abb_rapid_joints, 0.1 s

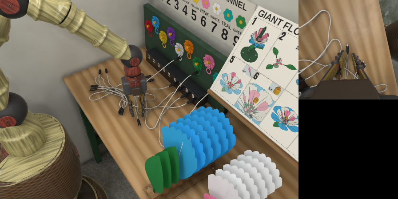R joints 10 -2 36 103 -4 44 98, 483 -96 59, -2 -5 -100, -97 26 1, 24. Torso joints 75. Camera 179 -831 919, 32 63 -71, 88 -48 -4
MoveAbsJ [10.3,-2.1,36.1,103.0,-4.3,43.7,97.8], vmax, fine, tool0;
g_MoveTo 24.5;
Set_torso [74.5];

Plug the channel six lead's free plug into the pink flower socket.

MoveAbsJ [10.4,-1.5,36.8,103.1,-4.7,42.3,99.2], vmax, fine, tool0;
